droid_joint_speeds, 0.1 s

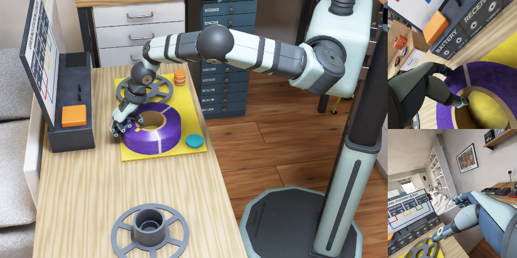R joints 142 83 35 140 1 32 -15, 492 -184 289, 52 81 -27, 86 -47 21, 81, tips 13 -10 103, 18 89 104, 3 90 105, -11 90 102. L joints 118 29 34 78 52 -8 -2, 585 323 57, -19 -15 -97, -74 -62 24, 61, tips 13 -2 105, 20 -76 105, 5 -76 105, -9 -34 56. Torso joints 739. Base. Camera 74 1264 974, 23 -72 -66, -95 -32 1

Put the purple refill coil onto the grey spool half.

[0.00, 0.00, 0.00, 0.00, 0.00, 0.00, 0.00, 0.00, 0.000, 0.000, 0.000, 0.000, 0.000, 0.000, 0.000, 0.000, 0.000, 0.000, 0.000, 0.000, -0.01, 0.00, 0.00, 0.00, -0.01, 0.01, 0.00, 0.29, -0.009, 0.084, -0.010, 0.000, -0.021, -0.010, 0.000, -0.021, 0.000, 0.000, 0.000, 0.000, 0.000, 0.000, 0.000, 0.00]
